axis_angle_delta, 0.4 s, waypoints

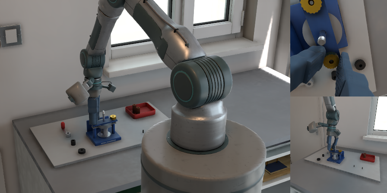R 600 85 106, -12 7 -99, -84 52 14, 22. Base. Camera -915 680 977, 80 -43 -43, -47 -88 1

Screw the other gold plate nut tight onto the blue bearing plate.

position: 0.2 0.2 0.0; rotation: 0.01 0.00 -1.00 17.8; gripper: 1.3
base: 0.0 0.0 0.0
